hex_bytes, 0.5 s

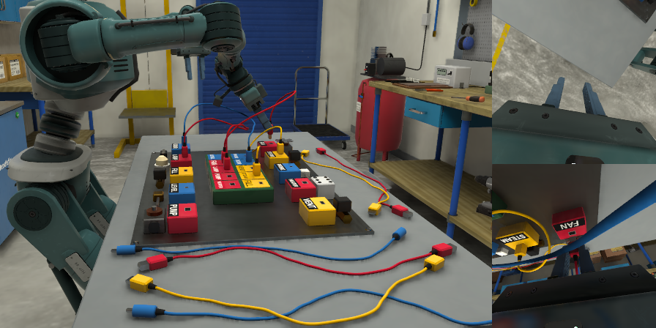R 62 244 1256, 52 85 8, -14 -1 99, 18. L -174 134 1591, 10 97 -21, -89 -1 -45, 36. Base. Camera 336, 0 27 96, 100 0 0

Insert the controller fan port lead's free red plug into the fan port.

8148008908188047EFFF0800800800800800800AC4800800800
